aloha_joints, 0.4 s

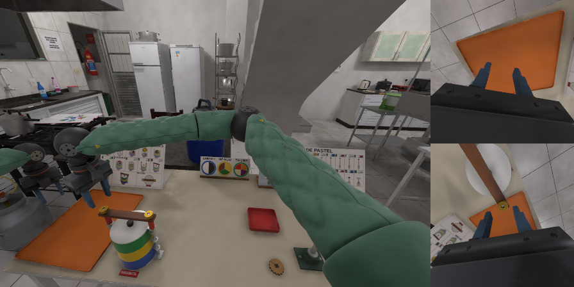R joints 96 3 -92 96 -84 87 -141, 632 276 294, 0 0 -100, -81 58 0, 45. L joints 95 64 -104 87 92 -80 -115, 819 557 181, -1 0 -100, 66 -75 0, 48. Torso joints 702. Base. Camera 154 -12 710, 87 -20 -46, -22 -98 1
[1.655, 1.111, -1.822, 1.525, 1.611, -1.395, -2.011, 0.43, 1.681, 0.046, -1.611, 1.673, -1.473, 1.523, -2.467, 0.41, 0.702, 0.000, 0.000, 0.000]

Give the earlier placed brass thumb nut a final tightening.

[1.656, 1.112, -1.822, 1.526, 1.611, -1.395, -2.011, 0.43, 1.655, 0.042, -1.614, 1.670, -1.497, 1.517, -2.782, 0.41, 0.702, 0.000, 0.000, 0.000]
